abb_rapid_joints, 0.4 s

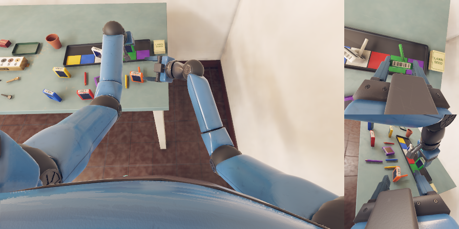R joints -26 23 86 44 -62 -88, 589 186 141, 31 84 -45, 82 0 57, 69. L joints 10 38 65 -2 -66 7, 776 341 90, 60 13 -79, 27 -96 4, 59. Torso joints 628. Camera 93 9 733, 45 7 -89, 15 -99 0
T_ROB_R: MoveAbsJ [-26.0,23.3,85.7,44.3,-62.3,-87.5], vmax, fine, tool0;
T_ROB_R: g_MoveTo 69.5;
T_ROB_L: MoveAbsJ [9.8,38.0,65.5,-1.6,-65.7,6.7], vmax, fine, tool0;
T_ROB_L: g_MoveTo 59.3;
Set_torso [627.5];

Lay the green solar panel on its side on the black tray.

T_ROB_L: MoveAbsJ [9.5,36.9,62.1,-3.6,-59.7,5.6], vmax, fine, tool0;
T_ROB_L: g_MoveTo 49.0;
